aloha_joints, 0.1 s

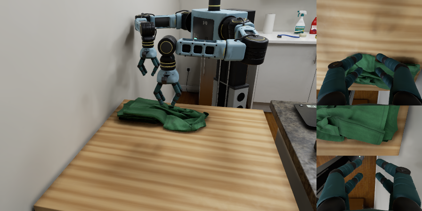R joints 90 24 -89 103 -90 91 -65, 420 -27 1031, -1 0 -100, 81 -59 -1, 30, tips 19 -23 131, 19 23 131, -19 23 131, -19 -23 131. L joints 77 65 -76 100 -95 94 -1, 478 325 1020, -1 0 -100, 81 -58 -1, 30, tips 18 23 132, 19 -23 131, -19 -23 131, -19 23 131. Torso joints 762. Base. Camera 874 1144 1425, -36 -83 -43, -92 40 -2
[1.349, 1.134, -1.325, 1.748, -1.656, 1.634, -0.023, 0.26, 0.018, 0.023, 0.132, 0.019, -0.023, 0.131, -0.019, -0.023, 0.131, -0.019, 0.023, 0.131, 1.563, 0.414, -1.555, 1.794, -1.572, 1.586, -1.135, 0.27, 0.019, -0.023, 0.131, 0.019, 0.023, 0.131, -0.019, 0.023, 0.131, -0.019, -0.023, 0.131, 0.762, 0.000, 0.000, 0.000]

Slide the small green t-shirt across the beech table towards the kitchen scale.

[1.348, 1.139, -1.324, 1.753, -1.655, 1.632, -0.025, 0.26, 0.018, 0.023, 0.132, 0.019, -0.023, 0.131, -0.019, -0.023, 0.131, -0.019, 0.023, 0.131, 1.564, 0.411, -1.555, 1.796, -1.572, 1.586, -1.131, 0.26, 0.019, -0.023, 0.131, 0.019, 0.023, 0.131, -0.019, 0.023, 0.131, -0.019, -0.023, 0.131, 0.762, -0.002, 0.001, 0.047]
